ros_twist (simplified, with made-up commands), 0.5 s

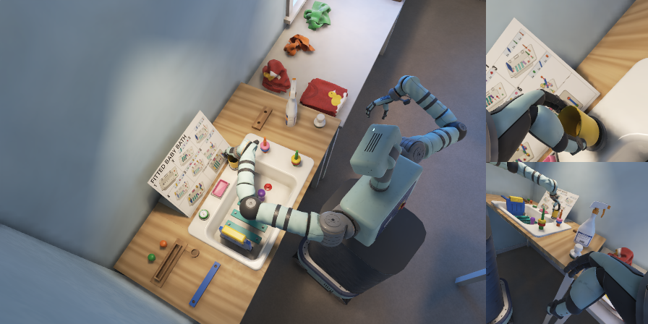R 267 -428 209, -21 38 -90, 87 50 0, 56, tips 13 5 105, 18 73 105, 4 73 106. L 650 190 166, -1 2 -100, -97 -26 0, 50, tips 12 -8 105, 17 -70 105, 3 -70 105. Base. Camera -4 644 1597, 37 -29 -88, -72 -69 -8

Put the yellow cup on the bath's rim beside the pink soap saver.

right_twist: {linear: {x: 0.000, y: 0.000, z: 0.000}, angular: {x: 0.00, y: 0.00, z: 0.00}}
right_gripper: {position: 0.056}
right_thumb: {thumb_x: 0.000, thumb_y: 0.000, thumb_z: 0.000}
right_index: {index_x: 0.000, index_y: 0.000, index_z: 0.000}
right_middle: {middle_x: 0.000, middle_y: 0.000, middle_z: 0.000}
left_twist: {linear: {x: -0.001, y: -0.002, z: -0.016}, angular: {x: 0.00, y: 0.00, z: 0.00}}
left_gripper: {position: 0.035}
left_thumb: {thumb_x: 0.000, thumb_y: 0.000, thumb_z: 0.000}
left_index: {index_x: 0.000, index_y: 0.000, index_z: 0.000}
left_middle: {middle_x: 0.000, middle_y: 0.000, middle_z: 0.000}
cmd_vel: {linear: {x: 0.000, y: 0.000}, angular: {z: 0.000}}
